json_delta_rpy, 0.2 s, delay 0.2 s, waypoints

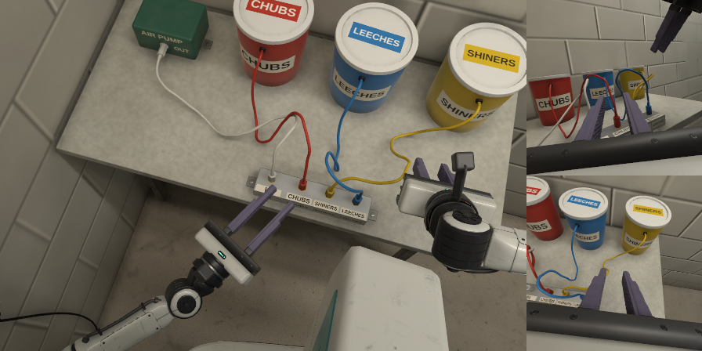R 465 -201 246, 67 -10 -74, -16 -99 -1, 32. L 423 54 128, 77 -63 11, -63 -77 2, 36. Base. Camera 122 62 1065, 35 3 -94, 9 -100 0

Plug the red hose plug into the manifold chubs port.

{"done": true}
